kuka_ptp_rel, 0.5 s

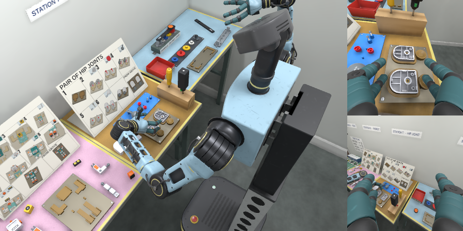R joints -3 51 75 141 -72 90 -89, 327 -329 520, 84 45 -29, 49 -87 7, 112, tips 19 -66 131, 19 66 131, -19 66 131, -19 -66 131. L joints 22 18 -25 79 78 -79 18, 471 33 67, -7 -82 -57, -99 1 10, 72, tips 19 44 131, 19 -44 131, -19 -45 131, -19 44 131. Torso joints 752. Base. Camera -69 662 1155, 34 -52 -79, -84 -55 0

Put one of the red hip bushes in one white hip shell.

R: PTP_REL {A1 -0.02, A2 -0.02, A3 -0.04, A4 -0.04, A5 -0.03, A6 -0.01, A7 -0.06}
L: PTP_REL {A1 2.96, A2 -3.77, A3 -1.51, A4 -2.82, A5 -4.51, A6 5.06, A7 4.01}
L: GRIP(46.9)
L: SET_thumb({thumb_x 0.0, thumb_y -12.9, thumb_z 0.2})
L: SET_index({index_x 0.0, index_y 11.8, index_z 0.0})
L: SET_middle({middle_x 0.0, middle_y 11.7, middle_z 0.0})
L: SET_ring({ring_x 0.0, ring_y -13.1, ring_z -0.1})
